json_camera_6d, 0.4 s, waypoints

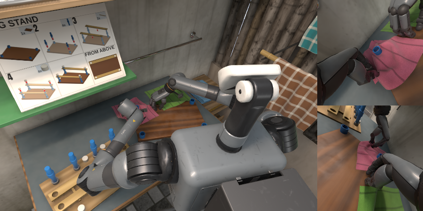R -4 14 1245, -6 70 72, -98 9 -17, 10, tips 17 33 124, 25 60 125, 6 60 125, -14 60 121. L -172 61 1191, -7 67 74, 24 73 -64, 0, tips 15 -32 123, 23 -46 123, 6 -46 123, -13 -48 121. Base. Camera 1730, 7 -70 -71
{"right": {"position": [-0.004, 0.014, 1.245], "rotation": [0.184, 0.713, -0.677, -0.981, 0.092, -0.170], "gripper": 0.010, "thumb": [0.017, 0.033, 0.124], "index": [0.025, 0.060, 0.125], "middle": [0.006, 0.060, 0.125], "ring": [-0.014, 0.060, 0.121]}, "left": {"position": [-0.172, 0.061, 1.191], "rotation": [0.968, -0.130, 0.213, 0.239, 0.734, -0.636], "gripper": 0.000, "thumb": [0.015, -0.032, 0.123], "index": [0.023, -0.046, 0.123], "middle": [0.006, -0.046, 0.123], "ring": [-0.013, -0.048, 0.121]}, "base": [0.000, 0.000, 0.000]}

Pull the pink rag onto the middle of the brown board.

{"right": {"position": [-0.004, 0.024, 1.256], "rotation": [0.184, 0.710, -0.680, -0.981, 0.091, -0.171], "gripper": 0.010, "thumb": [0.017, 0.034, 0.124], "index": [0.025, 0.063, 0.126], "middle": [0.006, 0.060, 0.125], "ring": [-0.014, 0.060, 0.121]}, "left": {"position": [-0.163, 0.035, 1.182], "rotation": [0.955, -0.163, 0.250, 0.282, 0.767, -0.576], "gripper": 0.000, "thumb": [0.020, -0.059, 0.112], "index": [0.022, -0.031, 0.116], "middle": [0.006, -0.039, 0.120], "ring": [-0.013, -0.048, 0.121]}, "base": [0.000, 0.000, 0.000]}
